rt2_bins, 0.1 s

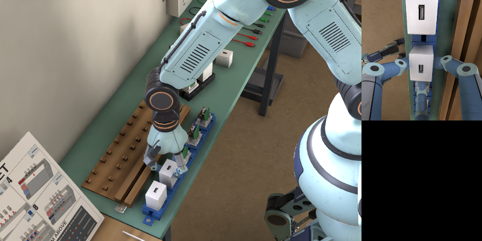R 394 164 68, -8 9 -99, 74 -66 -12, 30, tips 0 -26 146, 22 13 146, -16 9 143. Base. Camera 215 805 1031, 15 -63 -76, -97 -23 0

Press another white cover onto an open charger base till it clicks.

0 128 128 128 128 128 128 201 128 123 129 134 131 130 123 131 130 128 128 128
